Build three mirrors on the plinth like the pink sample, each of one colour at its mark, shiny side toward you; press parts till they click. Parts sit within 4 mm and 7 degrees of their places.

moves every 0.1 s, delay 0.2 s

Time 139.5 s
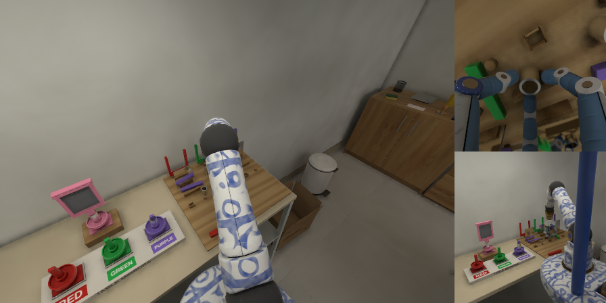C540 R491682411500600500409500542032t500476646i521512646m479512646e495575342

Rt500506497i492496496m509495495
Rt500507496i490494495m511494494
R500498500t500507497m509495496
R500491500
R499483499
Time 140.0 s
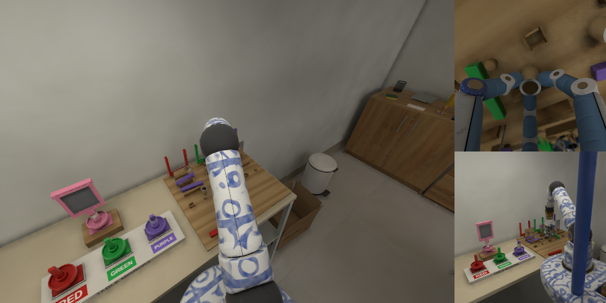C540 R491682411500600500409500542022t500481645i517509645m484509645e495575342

R495477495
R490475491
R481474482
R472474474
R466476469
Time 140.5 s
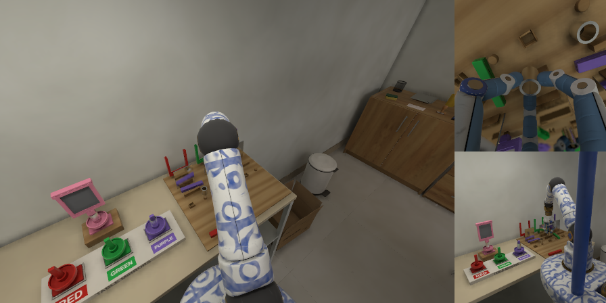C540 R488671408500600500409500542022t500481645i516509645m484509646e494570338

R464479467
R464482466
R463484465
R462485465
R462485465
